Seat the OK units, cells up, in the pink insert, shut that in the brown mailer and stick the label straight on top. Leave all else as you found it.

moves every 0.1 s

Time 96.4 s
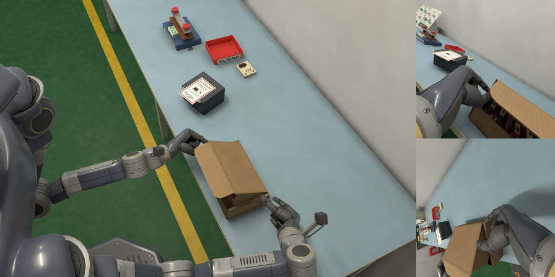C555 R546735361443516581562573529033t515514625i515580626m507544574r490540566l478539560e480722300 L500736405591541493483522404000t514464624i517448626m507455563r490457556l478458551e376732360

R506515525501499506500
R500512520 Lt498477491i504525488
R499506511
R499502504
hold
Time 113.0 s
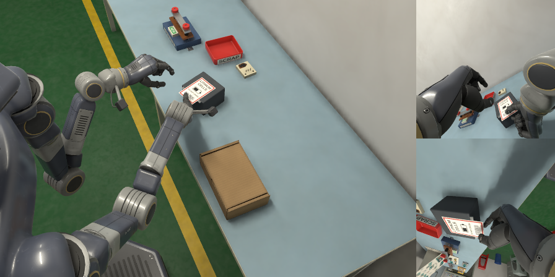C555 R481740460495517598501598483008t515530624i516562625m506544574r490540566l479539560e454711342 L468700446556574536437567460017t515476625i515431625m506456574r490460566l479461560e391738379

R504499508t500503500i500496500
Rt500503500i500496500
Rt500503500i501496500
Rt500503500i501496500
Rt499503500i500496500
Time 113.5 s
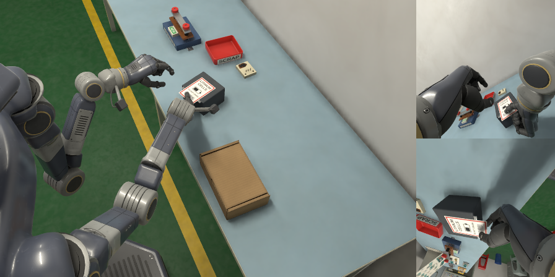C555 R482740461495517598501598483001t516534624i516557625m506544574r490540566l479539560e455708344 L468700446556574536437567460017t515476625i515431625m506456574r490460566l479461560e391738379

Rt499503500i500496500
Rt500503500i501495500
Rt500504501
Rt500504500
Rt500501500
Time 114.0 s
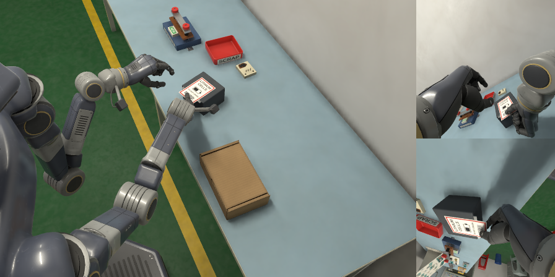C555 R482740461495517598501598483000t515539625i517553626m506544574r490540566l479539560e455708344 L468700446556574536437567460017t515476625i515431625m506456574r490460566l479461560e391738379

Rt500504498i500494498m500500499r500500499
R498499498t501508497i501489496m500500497r500500497l500500498
R493498493t501511496i502487495
R488498487m500500497r500500497l501500497
R483497483t501511496m500500497r500500497
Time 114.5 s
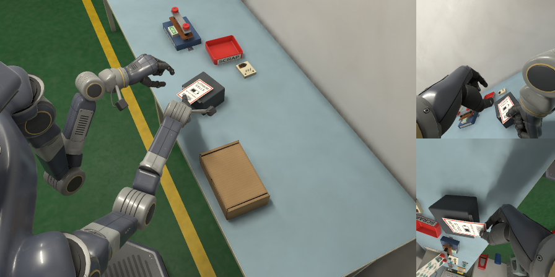C555 R479740458495518598501598483000t515539624i517550625m506544571r490540563l479539557e453711342 L468700446556574536437567460017t515476625i515431625m506456574r490460566l479461560e391738379

R483493483m500500497r500500497l501501497
R482489483m500500497r500500497
R482485483m500500497r500500497l500500498
R481480483m500500497r500501497l500500498
R481478482
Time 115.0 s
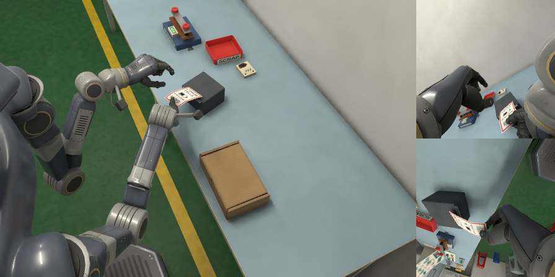C555 R470733450495517598501598483000t515539624i517550625m506544566r490540559l479540553e448719335 L468700446556574536437567460017t515476625i515431625m506456574r490460566l479461560e391738380

R483479484m500500497l500501498
R487483487
R493491493m500501498r499501499l500501499
hold
R500499499
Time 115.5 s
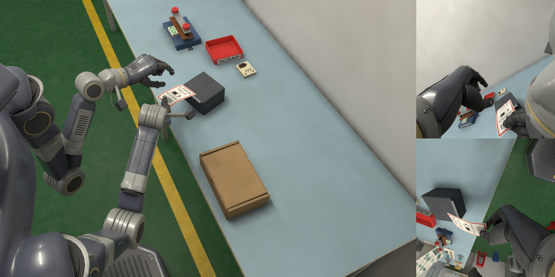C555 R464727445495517598501598483000t515539624i517550625m506545563r490542557l478541551e446722333 L468700446556574536437567460017t515476625i515431625m506456574r490460566l479461560e391738380

Rr500501499l500501499
R501499496
R507498486500502500500
R515497474500504500500
R521497463499506500500
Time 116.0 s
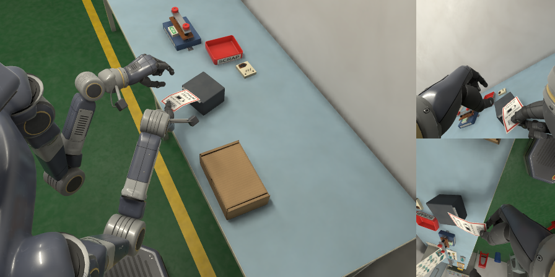C555 R469726438499518598500598482000t515539624i517550625m506545563r490542556l478542551e446724329 L468700446556574536437567460017t515476625i515431625m506456574r490460566l479461560e391738380

R525496457499506500500
R526496456500507500500
R526496456500507500500
R526496455499507500500
R526496455499507500500
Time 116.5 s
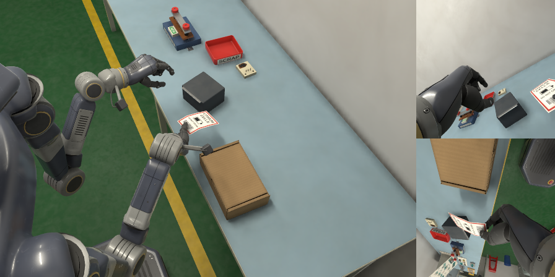C555 R484724414512519597498598481000t515539624i517550625m506545563r490542556l478542551e446731317 L468700446556574536437567460017t515476625i515431625m506456574r490460566l479461560e391738380

R526497456499507500500
R526497456500507500500
R526496456500507500500
R526496456499507500500
R526496456499507500500
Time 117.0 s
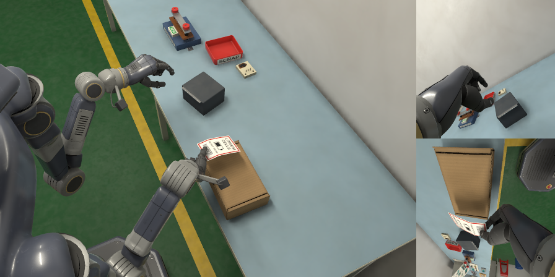C555 R499722390524520595495598480000t515539624i517550625m506545563r490542556l478542551e446734307 L468700446556574536437567460017t515476625i515431625m506456574r490460566l479461560e391738380

R524497459499506500500
R520503471500504500500
R515509485500503500500
R509508494
R504504498
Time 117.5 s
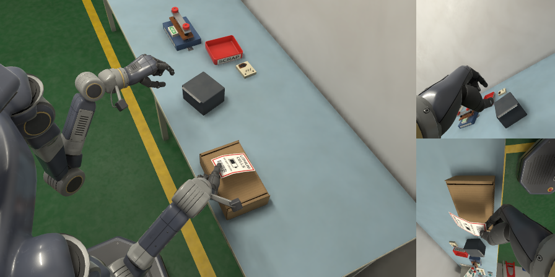C555 R508725379530521593494598480000t515539624i517550625m506545563r490542556l478542551e445735303 L468700446556574536437567460017t515476625i515431625m506456574r490460566l479461560e391738380

hold
hold
hold
hold
hold
R498499500
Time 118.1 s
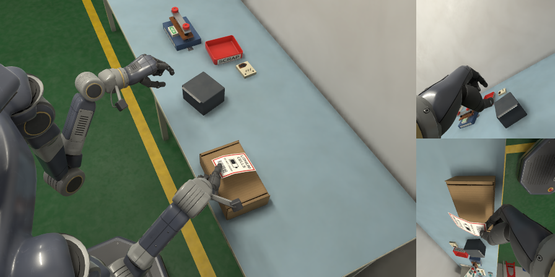C555 R508725379530521593494598480000t515539624i517550625m506545563r490542556l478542551e445736303 L468700446556574536437567460017t515476625i515431625m506456574r490460566l479461560e391738380

hold
hold
hold
L509504492496501502500t500494500i500505500
L521509486492503504500
L530512481488504505500t500494500i500505500
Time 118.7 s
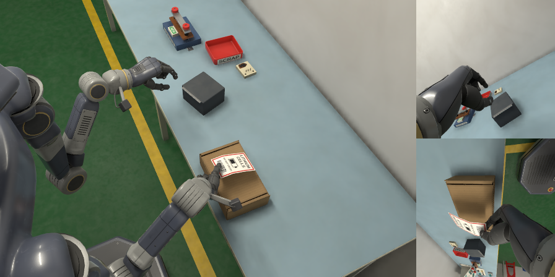C555 R508725379530521593494598480000t515539624i517550625m506545563r490542556l478542551e445736303 L472702443555578530435562457011t515472625i515434626m506456574r490460566l479461560e393738382

L534514478486505506500t500495500i500505500
L535516477486505507500t500495500i500506500
L535516477486505507500t500495500i500506500
L535515476485505507500t500498499i500503499
L536515476485506507500t501490497i502510497m500500498r500500498l500500498
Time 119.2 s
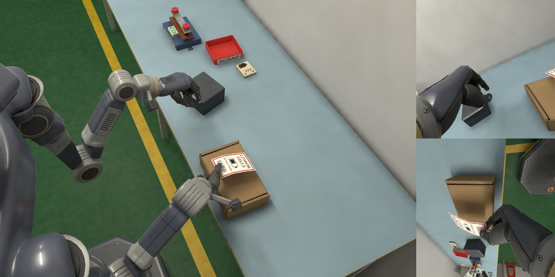C555 R508725379530521593494598480000t515539624i517550625m506545563r490542556l478542551e445736303 L492711430545589503424540450000t515465624i516442625m506456574r490460566l479461560e406736391

Rt500511496r500501500 L536516477486506506500t501496499i501504499m500500499r500500499l500500499
L536516477486505506500t501490497i502510497m500500498r500500498l500500498
L536516477486505507500t501485494i502515494m500500497r500500497l500500497
L536516477486505507500t502483493i503516493m500500497l501500497
L535517477485505506500t500505502i499495502m500500503r500500503l500500502
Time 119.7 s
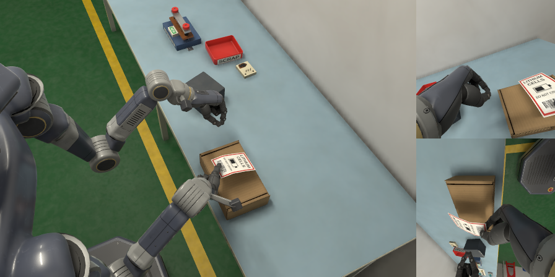C555 R508725379530521593494598480000t515539624i517550625m506545563r490543556l478542551e445736303 L510720418534591477415518450000t515458623i517449624m506456571r490460563l479461557e419731397

L533516478486505505500i499494502m500501503r500500502
L526512483489504504500m500500502r500500502
L518508488493502503500m500500501r500500501
L509504493496501502500
L503501497
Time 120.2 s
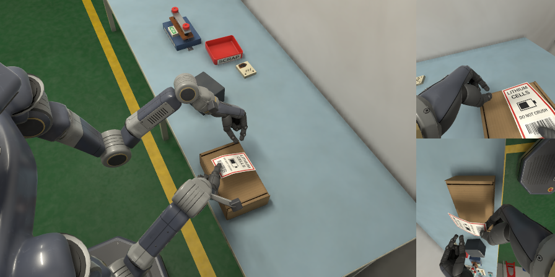C555 R508725379530521593494598480000t515539624i517550625m506545563r490543556l478542551e445736303 L524727408523587456411500454000t515463625i516443626m506457574r490460566l478461559e428727399

hold
hold
hold
R500500500
hold
L499499501t500499500
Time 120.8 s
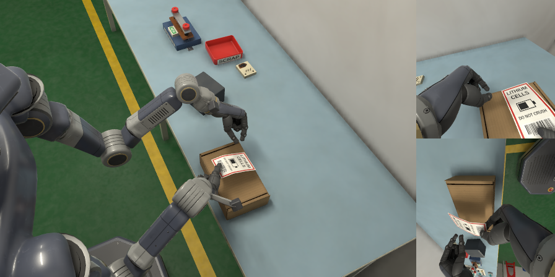C555 R508725379530521593494598480000t515539624i517550625m506545563r490543556l478542551e445736303 L524727408523587456411500454000t515463625i516443626m506457574r490460566l478461559e428727398

R499499499
hold
hold
R502506501498498500500 L502501489
R504512502497496501500 L505503479
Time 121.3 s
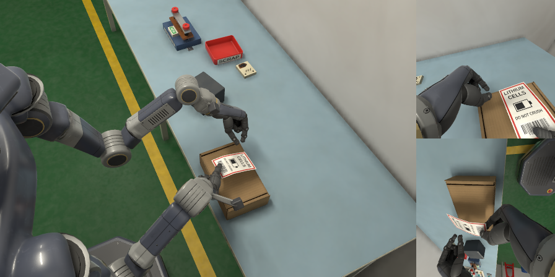C555 R509727380528523593494597478000t515539624i517550625m506545563r490543556l478542551e446735303 L525727405523587456411500454000t515462625i516443626m506457574r490460566l478461559e428727398

R505514502496496501500 L506504475
R504514501494497502500 L506505475
R501514501492498502500 L505509476
R499513500491499502500 L504513479
R498511500491500502500 L503513483
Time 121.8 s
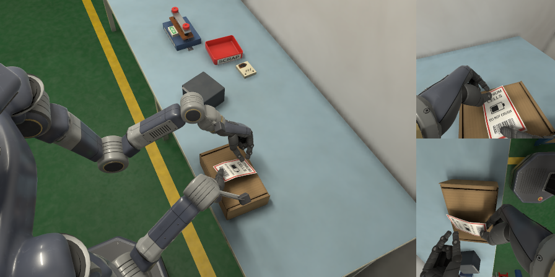C555 R510735380523536591491593465000t515539624i517550625m506545563r490543556l478542551e448734306 L528732393523587456411500454000t515462625i516443626m506457574r490460566l478461559e427728394

R499507500493500501500 L502512486
R499504500496500501500 L501508492
L500503496
hold
hold
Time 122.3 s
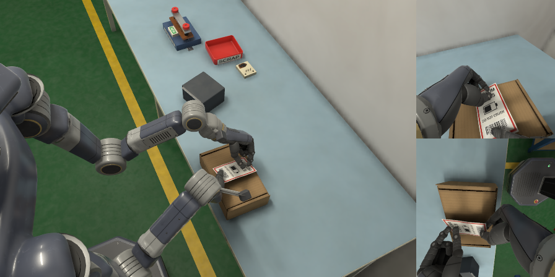C555 R510737380522541589490591460000t515539624i517550625m506545563r490543556l478542551e449734308 L529735390523587456411500454000t515462625i516443626m506457574r490460566l478461559e426729392

hold
L499505500
L499511500
L499513500
L499512500
